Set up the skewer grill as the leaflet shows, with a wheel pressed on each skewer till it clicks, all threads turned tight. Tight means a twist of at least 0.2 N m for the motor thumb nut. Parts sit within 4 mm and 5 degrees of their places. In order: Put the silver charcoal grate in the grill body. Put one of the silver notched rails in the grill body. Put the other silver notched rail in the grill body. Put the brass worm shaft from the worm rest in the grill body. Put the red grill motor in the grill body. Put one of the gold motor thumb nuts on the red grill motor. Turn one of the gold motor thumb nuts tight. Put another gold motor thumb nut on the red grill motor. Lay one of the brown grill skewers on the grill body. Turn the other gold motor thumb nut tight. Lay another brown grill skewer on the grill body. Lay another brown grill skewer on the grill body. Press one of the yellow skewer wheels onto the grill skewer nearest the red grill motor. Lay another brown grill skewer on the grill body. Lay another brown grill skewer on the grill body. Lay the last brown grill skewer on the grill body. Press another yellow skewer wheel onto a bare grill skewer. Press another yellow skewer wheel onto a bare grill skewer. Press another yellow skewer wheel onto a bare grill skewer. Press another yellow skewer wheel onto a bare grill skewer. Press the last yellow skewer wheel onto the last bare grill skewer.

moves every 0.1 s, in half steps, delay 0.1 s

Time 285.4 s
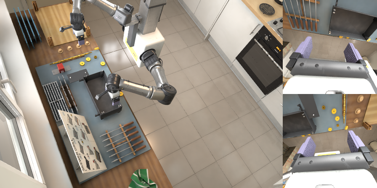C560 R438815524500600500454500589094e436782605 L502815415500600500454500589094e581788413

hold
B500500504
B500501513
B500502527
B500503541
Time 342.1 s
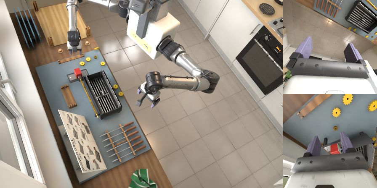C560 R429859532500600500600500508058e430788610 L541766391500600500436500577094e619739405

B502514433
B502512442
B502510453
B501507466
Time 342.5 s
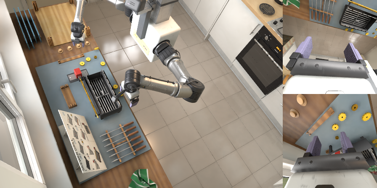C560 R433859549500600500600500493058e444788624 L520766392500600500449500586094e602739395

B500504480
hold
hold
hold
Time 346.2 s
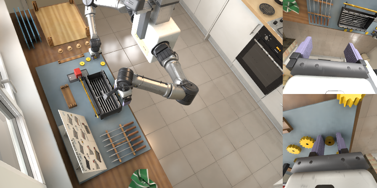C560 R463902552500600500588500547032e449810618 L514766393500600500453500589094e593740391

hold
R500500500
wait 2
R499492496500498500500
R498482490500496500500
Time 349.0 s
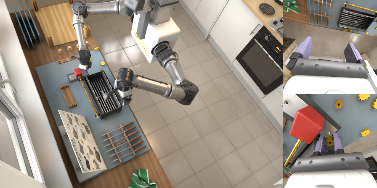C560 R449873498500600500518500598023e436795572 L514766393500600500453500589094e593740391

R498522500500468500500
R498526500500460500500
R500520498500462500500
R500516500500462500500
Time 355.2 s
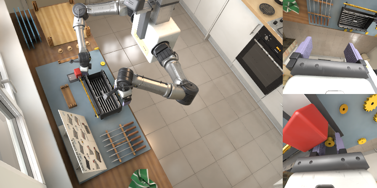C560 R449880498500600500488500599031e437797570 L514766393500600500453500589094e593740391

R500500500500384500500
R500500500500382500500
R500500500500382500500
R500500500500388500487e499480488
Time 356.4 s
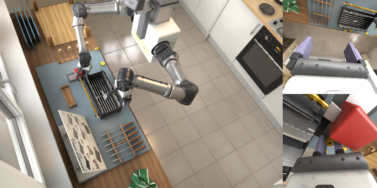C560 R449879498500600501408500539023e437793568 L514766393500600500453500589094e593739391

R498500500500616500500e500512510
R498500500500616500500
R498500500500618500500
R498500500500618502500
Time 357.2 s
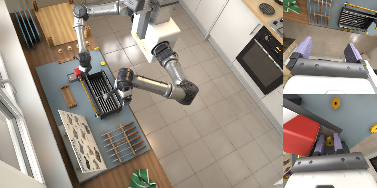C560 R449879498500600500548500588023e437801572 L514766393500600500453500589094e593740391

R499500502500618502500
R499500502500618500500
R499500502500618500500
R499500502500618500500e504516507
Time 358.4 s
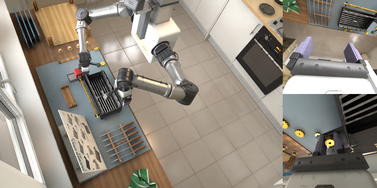C560 R449880498500600500513500401023e441814577 L514766393500600500453500589094e593740391

R499500502500618500500
R499500502500614500510
R499500502502600500508
R498500500500580500500
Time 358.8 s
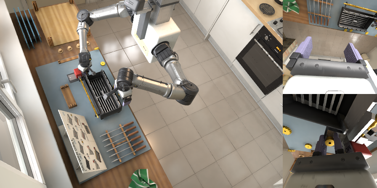C560 R449880498500600500436500423023e443819578 L514766393500600500453500589094e593740391

R498500500500548500500
hold
R502498500
R502498500500500500500
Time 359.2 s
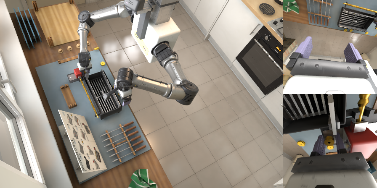C560 R449880498500600500412500453031e445822579 L514766393500600500454500589094e593740391

hold
hold
R501500498
hold
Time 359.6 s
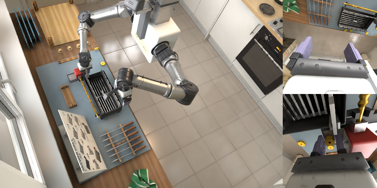C560 R449879498500600500412500453031e445822579 L514766393500600500453500589094e593740391

R501500498
hold
hold
hold
R500500500500470500500e493486498
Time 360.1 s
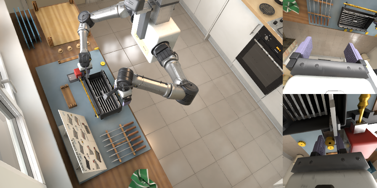C560 R449879498500600500412500453031e445822579 L514766393500600500453500589094e593740391

R500500500500438500500
R498500500500410500500
R500500500500392500500
R502500501500384500500
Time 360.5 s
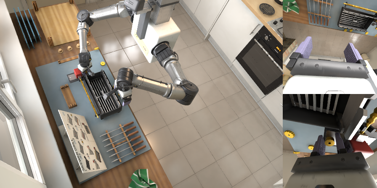C560 R449880498500600500443500418031e443819578 L514766393500600500453500589094e593740391

R500500500500382500500e488470493
R500500500500382500500
R500498498500382500500
R500500500500382500500
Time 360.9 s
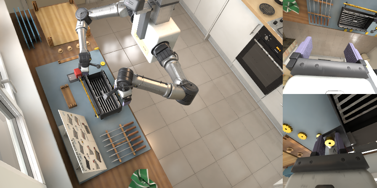C560 R449879498500600500533500406031e441812576 L514766393500600500453500589094e593740391

R500500500500384500500
R500500500500384500500e491470490
R500500500500382500500
R500500500500382500500
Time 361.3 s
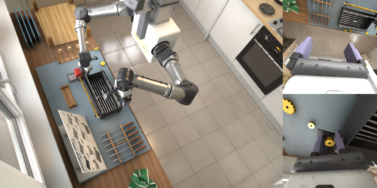C560 R449880498500600500587500451031e439809575 L514766393500600500454500589094e593740391

R500500500500382500500
R500498500502382500500
R500500500502382500500
R500500498500384498500
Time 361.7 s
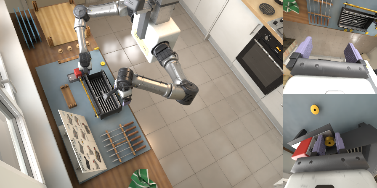C560 R449879498500600501595500533031e438804573 L514766393500600500453500589094e593740391

R500500500500382498500
R500498500500382500500e495476489
R500500500500382500500
R500500500500382500500
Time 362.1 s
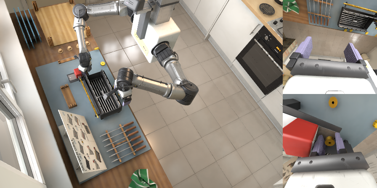C560 R449880498500600500539500592031e437800571 L514766393500600500453500589094e593740391

R500500500500382500500
R500500500500382500500
R500500500500384500500e498478490
R500500500502384500500
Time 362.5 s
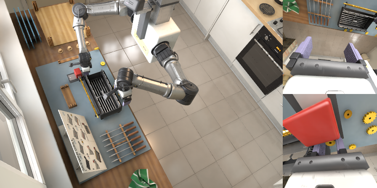C560 R449880498500600500458500591031e437796570 L514766393500600500453500589094e593740391

R500498500500382500500
R500500500500382500500
R500500500500388500487
R500500500502414500500
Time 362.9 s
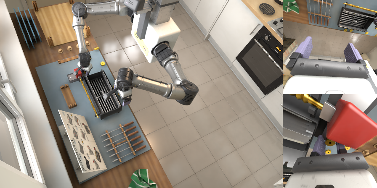C560 R449880498500600500405500530031e436793568 L514766393500600500453500589094e593740391

R500500500500446500500
R500500500500488500500
R500500500500526500500
R502500500500568500500e500504502
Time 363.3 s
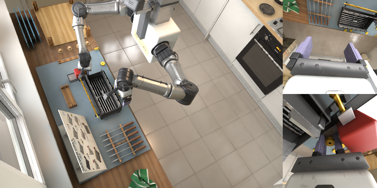C560 R449879498500600500400500502024e436792567 L514766393500600500453500589094e593740391

R502500501500600500500
R502500501500614500492
R502500501500618500500
R502500501500618500504
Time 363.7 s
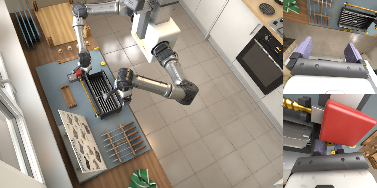C560 R449880498500600500424500565023e437794568 L514766393500600500453500589094e593739391

R502500501500620500500e501514506
R504500499500618500500
R504500499500618500500
R504500499500618500500
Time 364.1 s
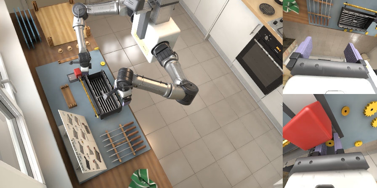C560 R449880498500600500497500600023e437797570 L514766393500600500453500589094e593740391

R504500499500618500500
R504500499500618500500e503516505
R503500497500618500500
R503500497500620500500
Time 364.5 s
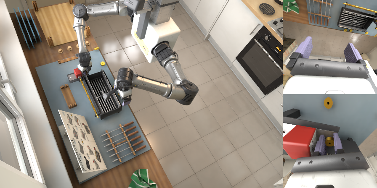C560 R449880498500600500572500569023e438801572 L514766393500600500454500589094e593739391

R503500497500620500500
R501500498500618500500
R501500498500618500500e503516505
R501500498500618500500
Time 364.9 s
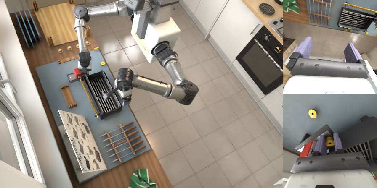C560 R449880498500600500600500493023e439805574 L514766393500600500453500589094e593739391

R501500496500618500500
R501500496500618500500
R499498496500620500500
R500498498500620500500
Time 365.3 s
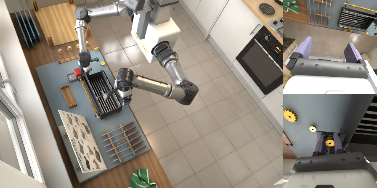C560 R449880498500600500561500421023e440809575 L514766393500600500453500589094e593740391

R500498498500618500500
R500498498500616500500e507520504
R500498498500618500500
R500498498500618502500
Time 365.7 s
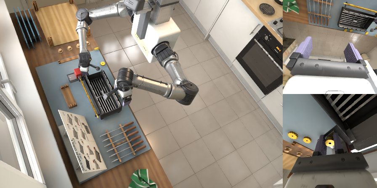C560 R450880498500600500483500402023e442815577 L514766393500600500453500589094e593740391

R500498500500616500510
R500498500500602500508
R500498500500580500500
R500498500500548500500
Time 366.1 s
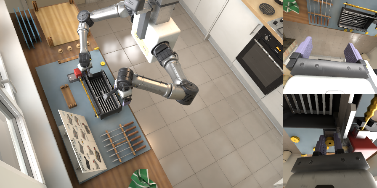C560 R449880498500600500419500441026e444820578 L514766393500600500453500589094e593740391

hold
hold
hold
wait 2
R500500500500470500500e493484496
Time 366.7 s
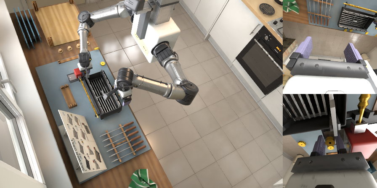C560 R449879498500600500412500453031e445822579 L514766393500600500453500589094e593740391

R500500500500438500500
R498500500500408500500
R500500502500392500500
R500500500500384500500
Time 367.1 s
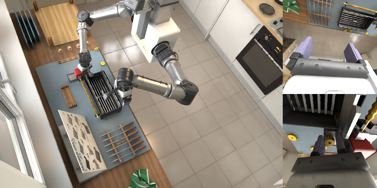C560 R449879498500600500436500424031e443818578 L514766393500600500453500589094e593740391

R500500500500384500500
R500500500500384500500e489472490
R500500500500382500500
R500498500500382500500
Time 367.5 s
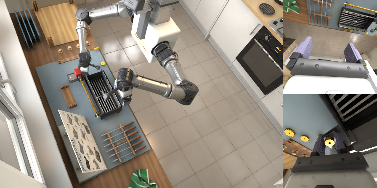C560 R449880498500600500512500401031e441813577 L514766393500600500453500589094e593740391

R500500500500382500500
R500500500500382500500
R500500500500382500500e493476489
R500498498500382500500
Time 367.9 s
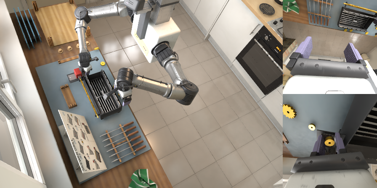C560 R449880498500600500582500443031e439809575 L514766393500600500453500589094e593740391

R500500500500382500500
R500500500500384500500
R502500500501384498500
R500500500501382498500e495474487
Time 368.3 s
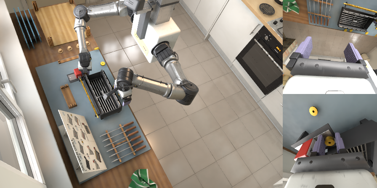C560 R449880498500600500597500522031e438804573 L514766393500600500453500589094e593740391

R500500500500382500500
R500498500498382500500
R500500500500382500500
R500500500500382500500
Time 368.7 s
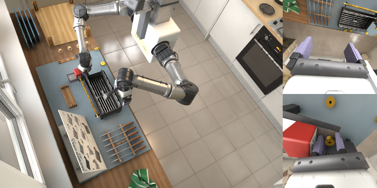C560 R449880498500600500549500587031e437800571 L514766393500600500453500589094e593739391

R500500500500384500500
R500500500500384500500e497478488
R500500500500382500500
R500500500502382500500
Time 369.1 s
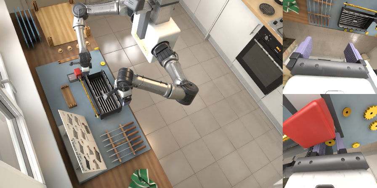C560 R450880498500600500468500595031e437796569 L514766393500600500453500589094e593740391

R500500500502382500500
R500500500500382500500
R500500500500388500487
R500498500500412500500
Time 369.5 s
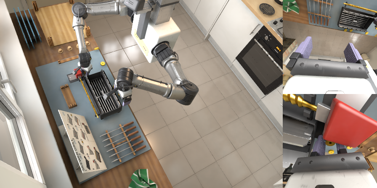C560 R449880498500600500408500540031e437793567 L514766393500600500453500589094e593740391

R500500500500444500500
R500500500500488500500
R502500500500528500500e500500500
R502500500500570500500
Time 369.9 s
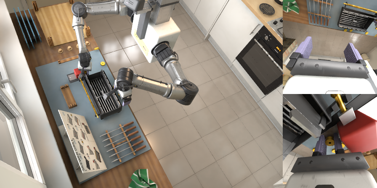C560 R449879498500600500400500499024e436791567 L514766393500600500453500589094e593740391

R502500500500600500493
R502500500500614500500e500512510
R502500500500618500504
R502500500500618500500
